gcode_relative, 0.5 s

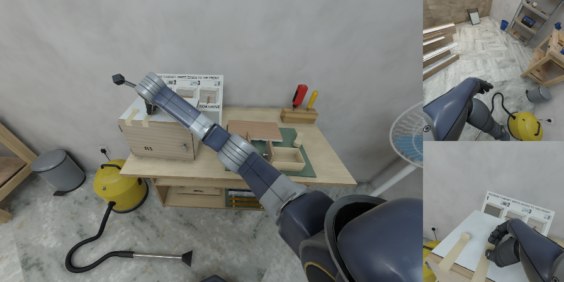R 739 13 238, 31 31 -90, 89 -43 16, 15, tips 16 33 125, 23 63 126, 6 62 125, -10 40 66, -21 39 59. L 327 436 288, 78 5 -62, 37 -84 39, 96, tips 15 12 123, 21 -106 124, 4 -106 125, -13 -107 122, -28 -104 102. Base. Head -20 43. Camera 110 -26 598, 69 -25 -68, -34 -94 0

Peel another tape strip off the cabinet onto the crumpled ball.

T1 G91 G1 X0.1 Y-0.3 Z0.1 A-0.4 B0.1 C0.1 S0.0
T1 M100 (thumb) 0.2 6.5 0.2
T1 M100 (index) 0.2 -5.5 0.2
T1 M100 (middle) 0.0 -8.2 0.2
T2 G91 G1 X0.3 Y0.1 Z-0.1
